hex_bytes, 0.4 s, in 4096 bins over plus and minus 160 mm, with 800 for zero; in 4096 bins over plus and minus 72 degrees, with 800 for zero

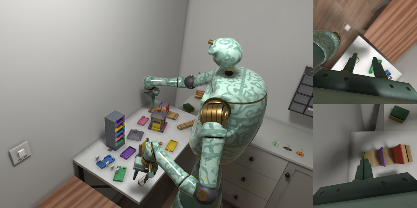R 40 949 1563, 17 88 44, 94 -2 -34, 1. L -16 961 791, -26 97 -1, -96 -26 7, 45. Base. Camera 1082, 4 54 84, 100 -7 0

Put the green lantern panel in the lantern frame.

74A9233BF8387535FAFFF800800800800800800978800800800
